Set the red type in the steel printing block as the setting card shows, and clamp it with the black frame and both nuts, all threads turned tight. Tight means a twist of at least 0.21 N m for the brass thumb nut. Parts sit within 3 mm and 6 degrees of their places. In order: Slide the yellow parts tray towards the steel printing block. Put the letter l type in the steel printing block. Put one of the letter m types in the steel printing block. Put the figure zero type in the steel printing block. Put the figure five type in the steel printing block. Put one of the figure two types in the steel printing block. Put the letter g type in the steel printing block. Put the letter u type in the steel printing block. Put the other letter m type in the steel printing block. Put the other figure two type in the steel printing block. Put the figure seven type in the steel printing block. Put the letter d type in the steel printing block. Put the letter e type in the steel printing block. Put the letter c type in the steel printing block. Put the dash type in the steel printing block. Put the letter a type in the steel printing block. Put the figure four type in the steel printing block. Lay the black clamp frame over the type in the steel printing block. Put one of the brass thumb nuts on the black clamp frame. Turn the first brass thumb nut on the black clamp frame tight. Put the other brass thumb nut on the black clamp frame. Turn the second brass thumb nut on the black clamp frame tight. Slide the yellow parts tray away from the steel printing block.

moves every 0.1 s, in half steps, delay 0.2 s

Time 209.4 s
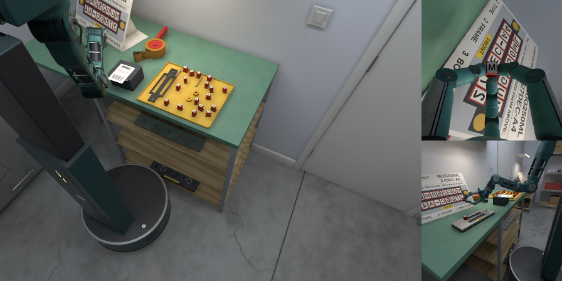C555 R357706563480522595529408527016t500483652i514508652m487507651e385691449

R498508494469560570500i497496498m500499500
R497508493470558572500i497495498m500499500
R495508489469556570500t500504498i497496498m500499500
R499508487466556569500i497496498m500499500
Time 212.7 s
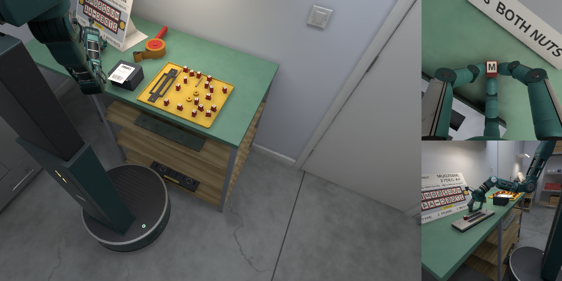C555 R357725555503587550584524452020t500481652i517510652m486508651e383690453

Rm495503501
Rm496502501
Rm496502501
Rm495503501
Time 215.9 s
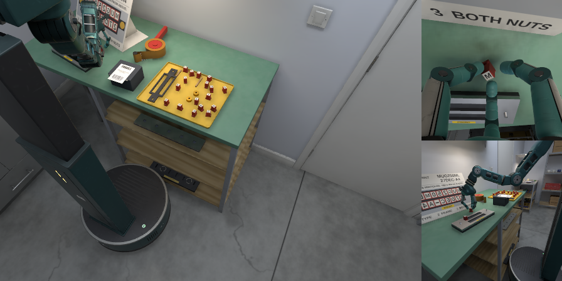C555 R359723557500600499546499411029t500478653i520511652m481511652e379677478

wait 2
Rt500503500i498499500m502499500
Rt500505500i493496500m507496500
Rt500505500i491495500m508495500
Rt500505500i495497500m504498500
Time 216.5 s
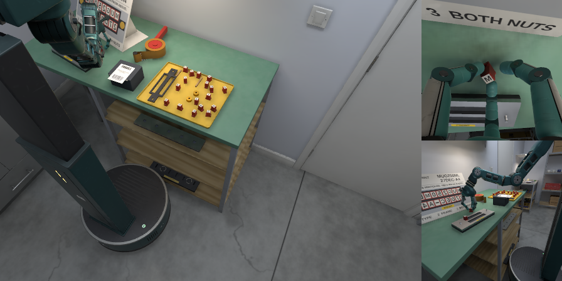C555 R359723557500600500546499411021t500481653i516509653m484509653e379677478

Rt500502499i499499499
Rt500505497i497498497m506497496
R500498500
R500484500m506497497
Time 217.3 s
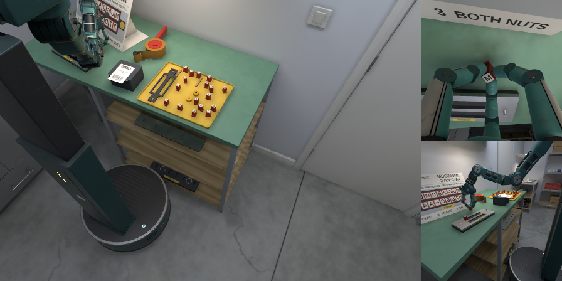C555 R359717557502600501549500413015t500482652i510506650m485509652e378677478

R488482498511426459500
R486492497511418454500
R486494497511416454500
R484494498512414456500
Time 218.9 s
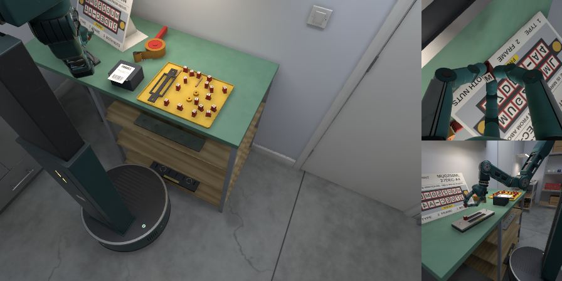C555 R341709557483566573484425564015t500482652i510506650m485509652e371681469

R473494494507410466500
R475494493507410465500
R476492490507410465500
R478492490507410465500
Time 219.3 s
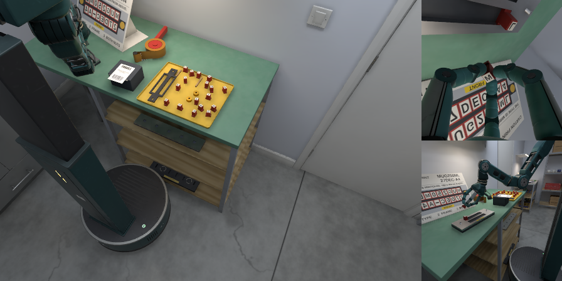C555 R336708556458570558436432535015t500482652i510506650m485509652e371680471

R478494490508412464500
R480494489510412461500
R483494490510412461500
R483494490509412459500
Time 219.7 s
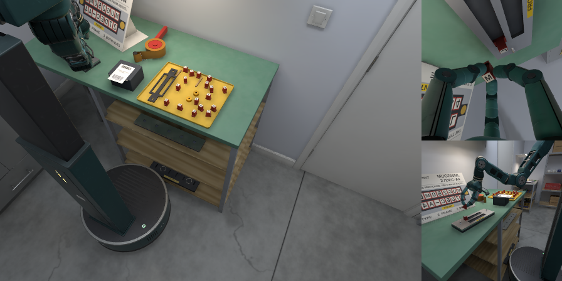C555 R330706553450582526415457471015t500482652i510506650m485509652e369677475

R485496491508414457500
R485498491510414457500
R488500492509414455500
R489502494508418453500
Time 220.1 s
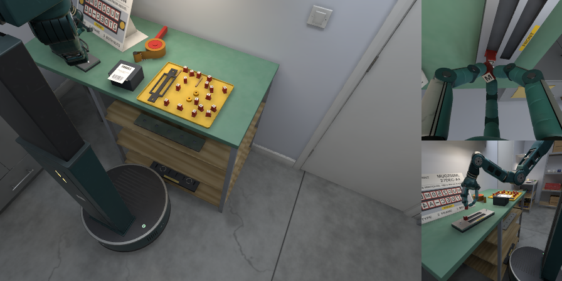C555 R327706550469595504443485419015t500482652i510506650m485509652e364673478

R490506496507424456500
R494514496506442467500
R497522497504464479500
R501518497502484490500
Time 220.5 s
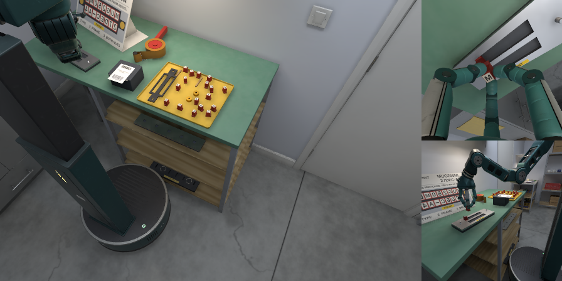C555 R326708549496600500484499401015t500482652i510506650m485509652e358670478

hold
hold
hold
R489508505497502497500
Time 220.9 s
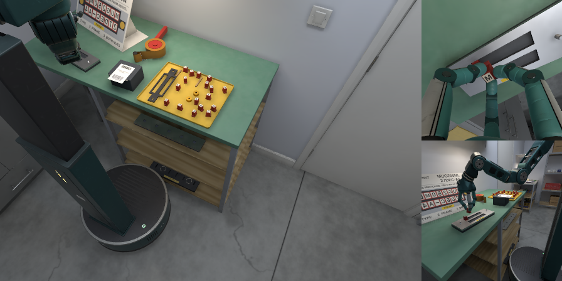C555 R327710549500600501491501400015t500482652i510506650m485509652e358671477

R479516511494502496500
R484524509495502498500
R494530502
R500528500
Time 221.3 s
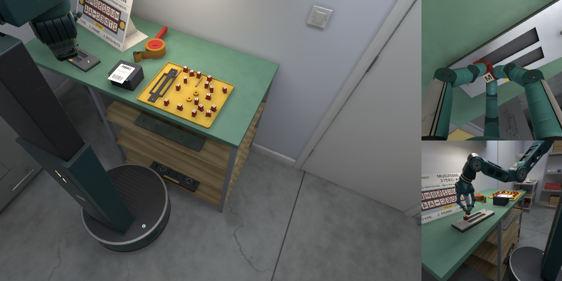C555 R324713551502600497490497401015t500482652i510506650m485509652e355668480

R502524499
R502518499
R500514500
R496508502
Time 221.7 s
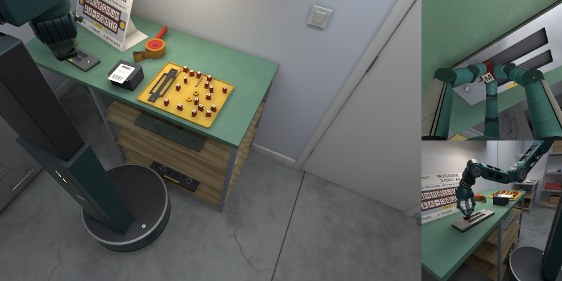C555 R324719551502600497490497401015t500482652i510506650m485509652e356668479

R494504502
hold
hold
hold
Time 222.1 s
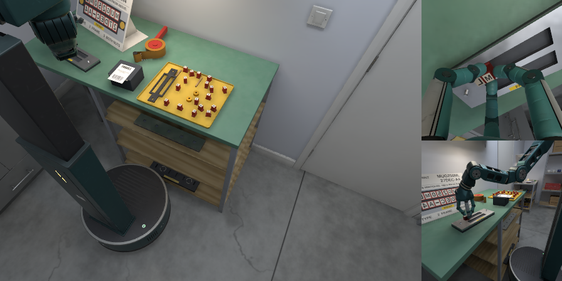C555 R323720551502600497490497401015t500482652i510506650m485509652e355668479

Rt500502499m503498499
Rt500501500m501500500
R499500498t500499500i501501500m499500500
Rt500498500i502501500m499501500
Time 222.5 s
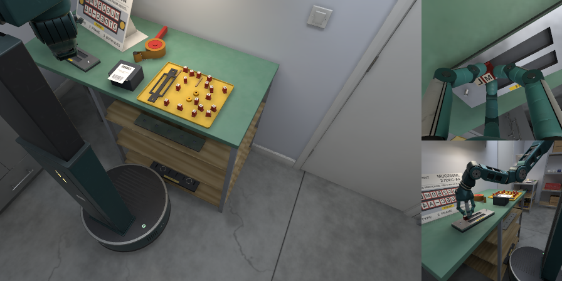C555 R323720551502600497490497401015t500481652i510506650m485509653e355668479

Ri502501500m498501499
Ri502501500
Rt500499500
hold
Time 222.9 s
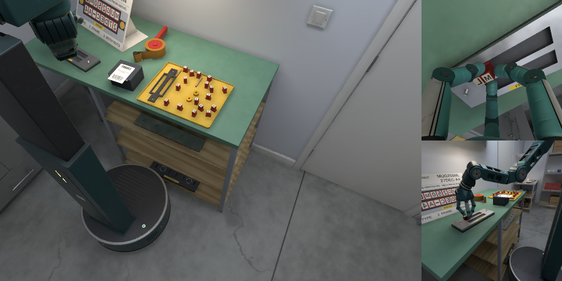C555 R323720551502600497490497401020t500479653i512507650m483510652e355668479

hold
hold
R500484500t500498499i502501500m498501500
R500468500500502500500
R507454501499512507500t500499500i502501500
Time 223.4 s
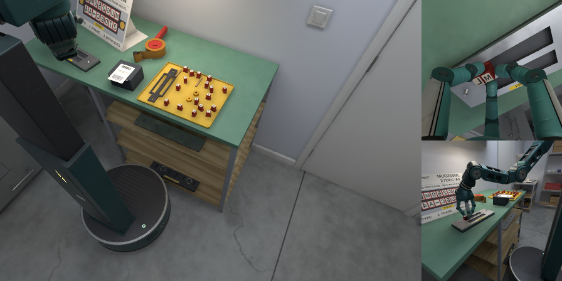C555 R323720551502600497490497401021t500478653i512507650m482510652e355668479

R518448501499526518500i504502502
R543458504496548532500i504503502
R564474503492568543500i504502502
R584482503493580544500i503502501
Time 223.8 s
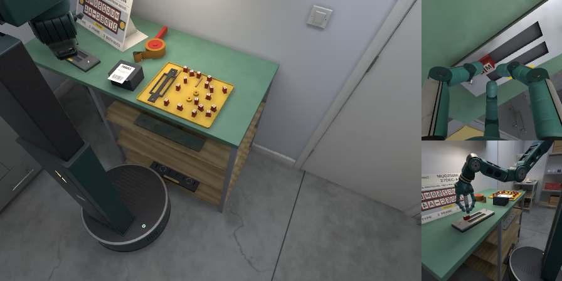C555 R325710551492600497476495403026t500477652i516509651m481511652e359669480

R597484502492582543500
R607488500493582540500
R614492497494584537500
R620496495493584535500
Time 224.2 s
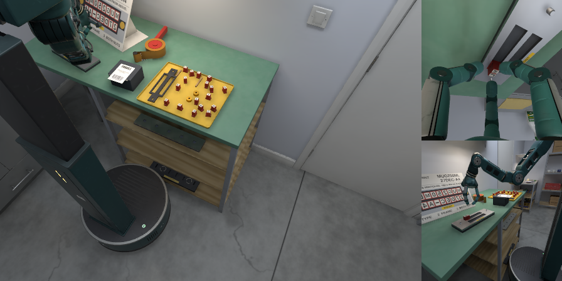C555 R347705552457590511426472440029t500477652i519511652m481511652e374676478

R624498495494584533500
R625498492498582531500
R626498490502582530500
R625500486501580528500
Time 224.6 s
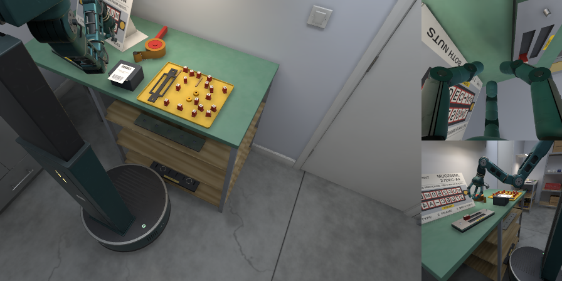C555 R370704552450579535414451488029t500477652i519511652m481511652e388683470

R622500485503580527500
R621502483505580526500
R621502479506580525500
R621502477507580527500
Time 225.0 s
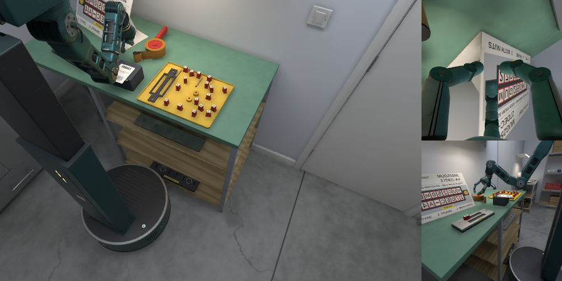C555 R402704549468567567439431540029t500477652i520511652m481511652e396687462

R620502475507580527500
R618502471508580525500
R617500470508580525500
R616500466507580527500
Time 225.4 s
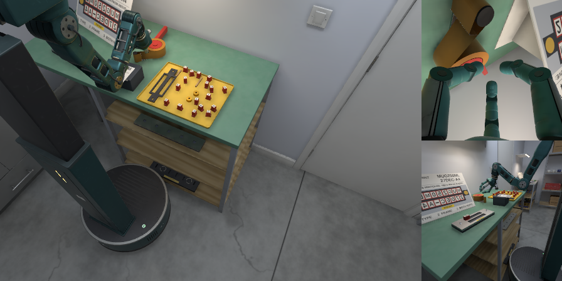C555 R429704543502559581486420559029t500477652i520511652m481511652e401688455

R615500464508582529500
R615500460508584529500
R613500454508582529500
R611498450509584531500
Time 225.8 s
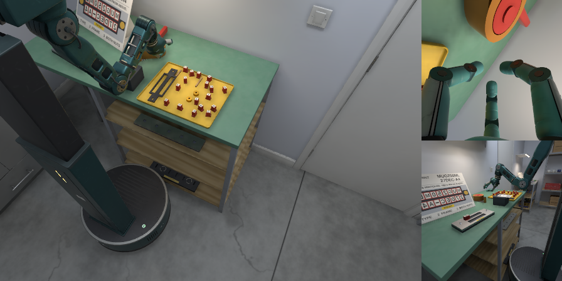C555 R453704537533558574532419549029t500477652i520511652m481511652e408687455

R610496447509586531500
R607496444510586533500
R603498441510586533500
R598496439510586535500
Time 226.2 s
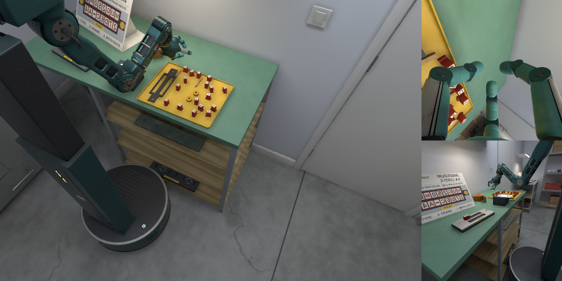C555 R481703523560567543574432503029t500477652i520511652m481511652e418683457

R590496436512584534500
R584496436513584536500
R577496437515584535500
R569498438517584534500
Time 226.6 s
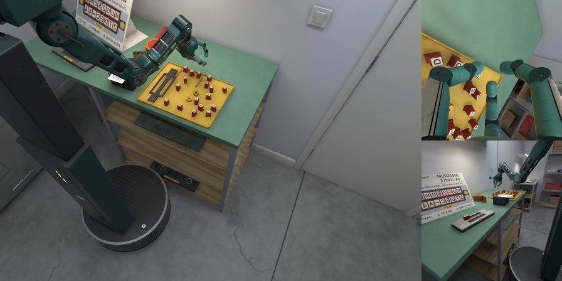C555 R501703508557581510573455448029t500477652i520511652m481511652e432676458

R562500441517584536500
R555502444520582537500
R546504450522580536500
R536510457523578538500
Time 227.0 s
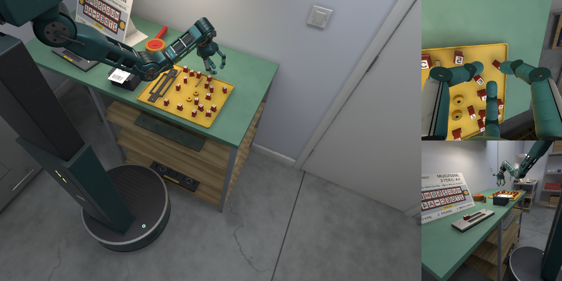C555 R515704495532594492534481408029t500477652i520511652m481511652e446666455

R529514466523574538500
R517522478516552528500
R506528489510528513500
R501522497504512505500
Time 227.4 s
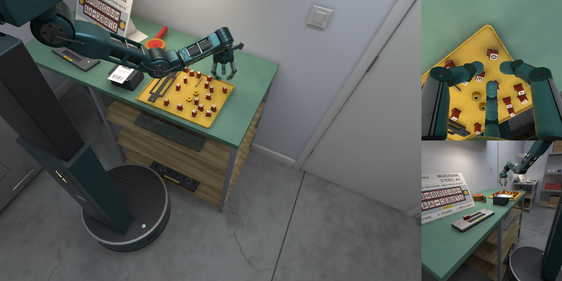C555 R520706487504600497488498401029t500477652i520511652m481511652e455658450

R498508501
hold
hold
R499522498500500500500
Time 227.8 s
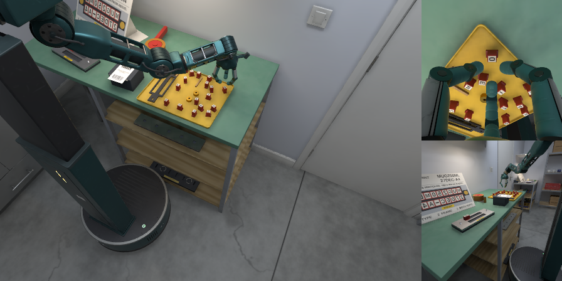C555 R521710487500600500480500402029t500477652i520511652m481511652e455658449

R499542498
R502544499
R502536499
R500530500
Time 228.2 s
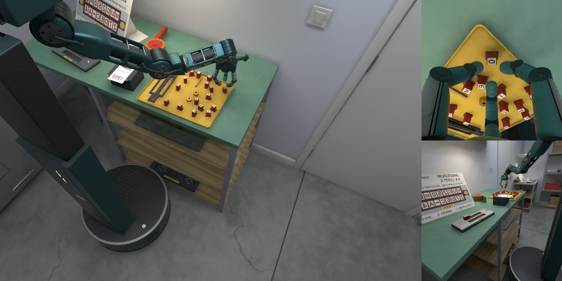C555 R520716486499600500480500402029t500477652i520511652m481511652e454659449

R499526498
R500514500
R500504500
hold
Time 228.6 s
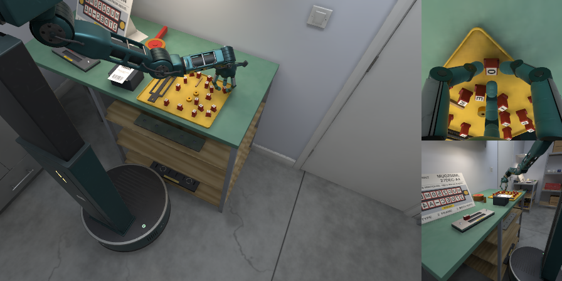C555 R521722486500600500480500402029t500477652i520511652m481511652e455658449

hold
Rt500505500i496498500m504498500
Rt500511500i491495500m509495500
Rt500503499i496498499m503498499
Rt500502498i495497497m504498498
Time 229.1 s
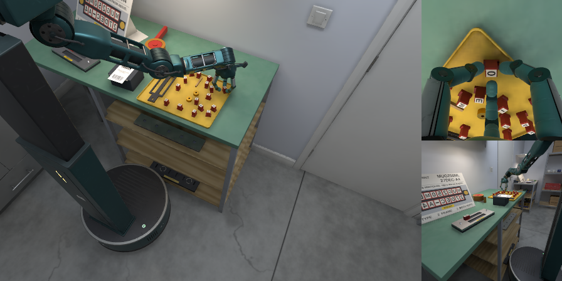C555 R521722486500600500480500402021t500482653i517510653m484509652e455659449

R500492500t500504498i493496497m504498498
R500478500t500506498i494497498
R493458505502498499500t500506499
R482436510502494499500
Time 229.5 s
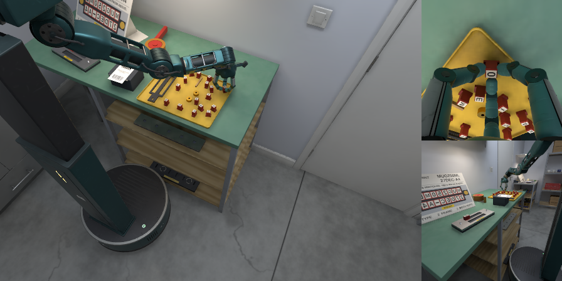C555 R521720486500600500480500402016t500482652i515509652m489506650e454659449

R456434523503486503500
R420454541505474507500
R395472555504468509500
R388482559503468512500
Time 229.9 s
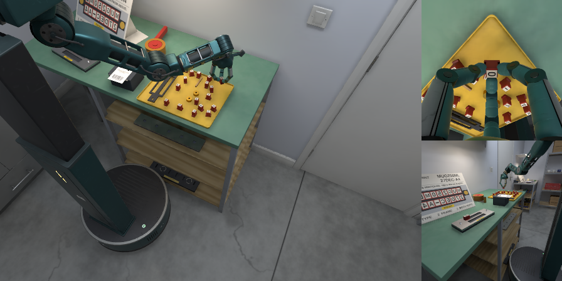C555 R508707493498600503494503400015t500483653i515509653m490506650e449664450

R386488559503466512500
R385492557503466512500
R385496556501466513500
R384498554500464511500
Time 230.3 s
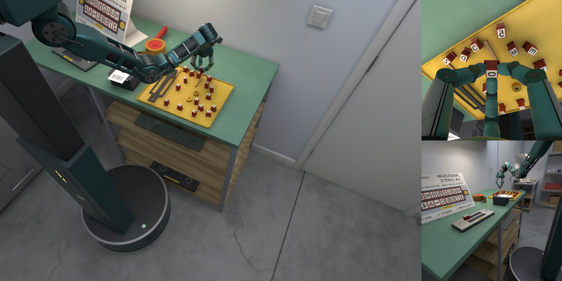C555 R483704506490599503519505402015t500483653i515509653m490506650e440671455

R384498554500464511500
R383498552501464508500
R382498550501464508500
R381498548501464508500
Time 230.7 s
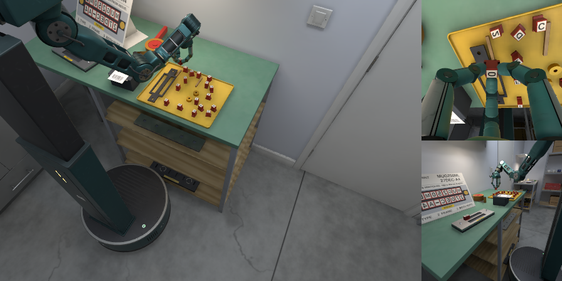C555 R460704516484599500541507409015t500483653i515509653m490506650e430675461

R382498546501464508500
R382498544502464506500
R381498542504462505500
R379498538504462505500
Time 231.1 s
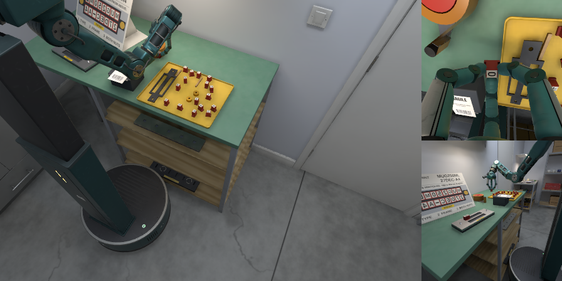C555 R434703526480598496564510424015t500483653i515509653m490506650e420677468

R379498536504462505500
R379498536503462503500
R378496535505460502500
R378496530505460502500
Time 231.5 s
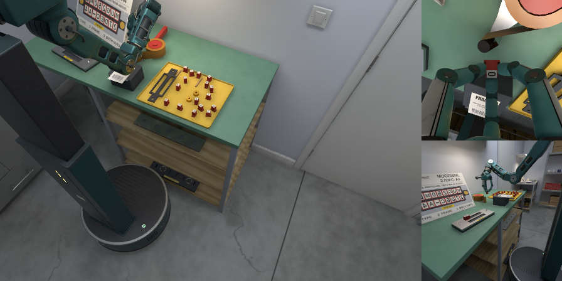C555 R407703534480598493584513447015t500483653i515509653m490506650e409677474

R377496526506460499500
R377496526506460499500
R376498525508460499500
R377498522510460498500
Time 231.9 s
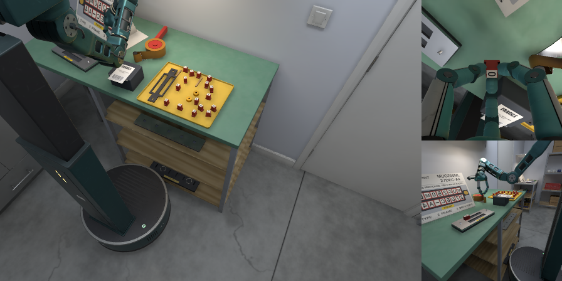C555 R376702541484598491597514479015t500483653i515509653m490506650e397675481

R375500518510458498500
R374502516511458495500
R375508514512456493500
R377514513513452490500
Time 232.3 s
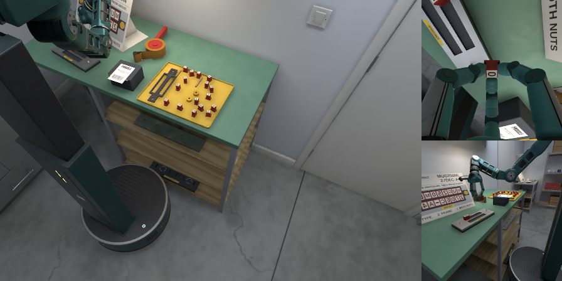C555 R349703545490599494599510512015t500483653i515509653m490506650e382669488

R400524510511456489500
R437536505509468490500
R470534502506480493500
R492516501
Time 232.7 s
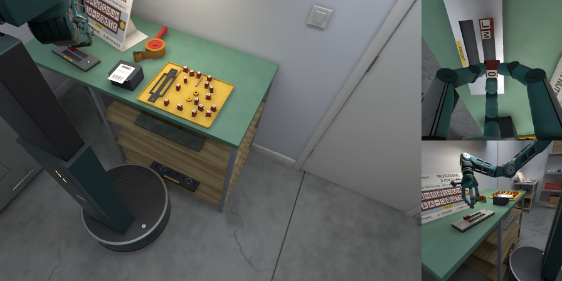C555 R330709546500600499591501541015t500483653i515509653m490506650e368661492

hold
hold
hold
R490508507
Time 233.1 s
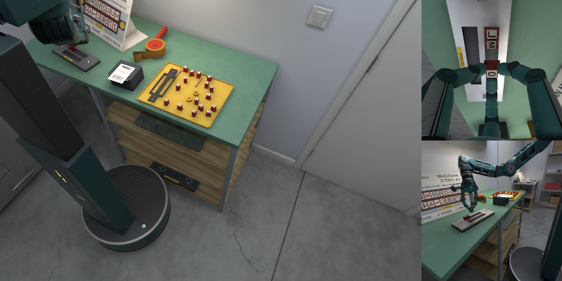C555 R330710547500600500590500543015t500483653i515509653m490506650e367660492

R483516512498500501500
R487522510
R495528504500500500500
R500528500
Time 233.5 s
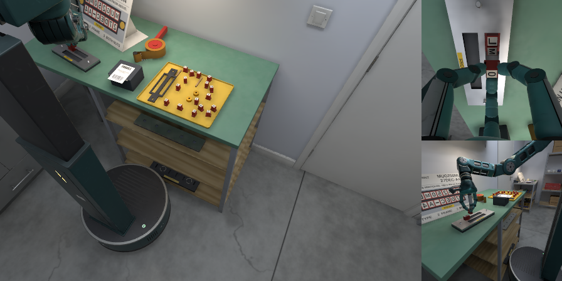C555 R327714548500600499590501543015t500483653i515509653m490506650e365657494

R502522499
R502518499
R501514502
R497508503
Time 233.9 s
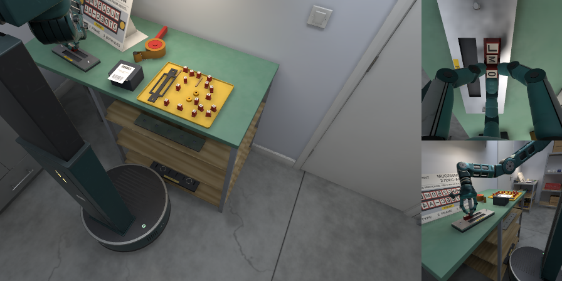C555 R327719548500600499590500543015t500483653i515509653m490506650e365657494

R495502504
hold
hold
hold
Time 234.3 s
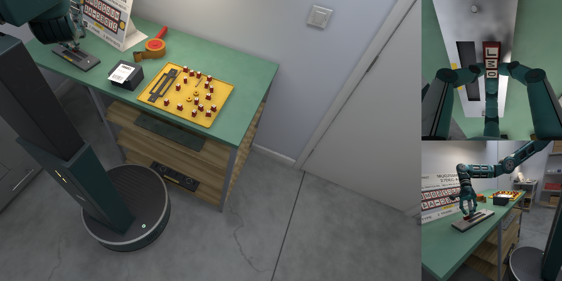C555 R327720549500600499590500543015t500483653i515509653m490506650e365656495

Rt500503499i498498499
R499500498t500499500i499500500
Ri501500500m499501500
Rt500498500i501501500m498501500
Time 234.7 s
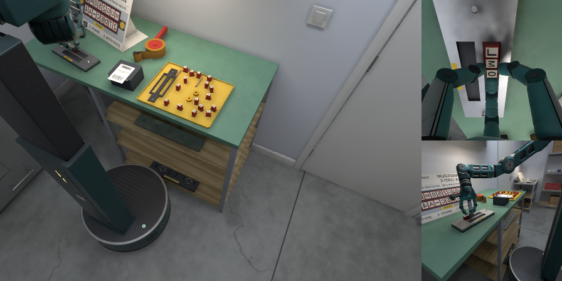C555 R327720549500600499590500543016t500482653i516509653m490506650e365656495

Ri502501499m497502500
Rt500498499
Rt500498500i502501500
Ri501500500m498501501
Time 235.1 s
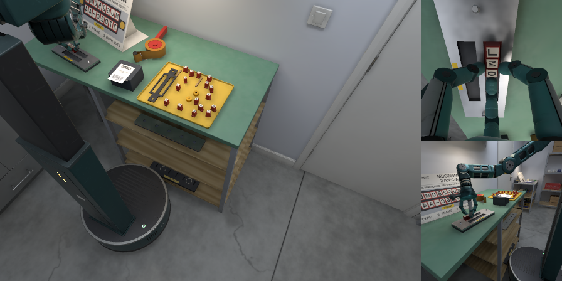C555 R326720549500600499590500543020t500480653i518510652m488507650e365656495

Rm497502502
Rt500501500m496502502
hold
hold
R500486500t500498499i501501500m497502500
